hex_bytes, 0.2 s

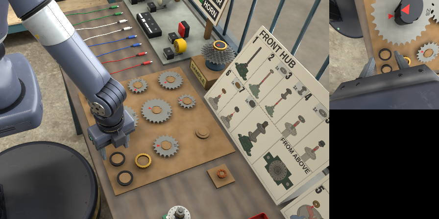R -86 776 489, 2 100 3, 81 -3 58, 58. Base. Camera 828, 5 77 63, 100 -7 0

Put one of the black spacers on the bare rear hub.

7BC82484882B7FE7F4799800800800
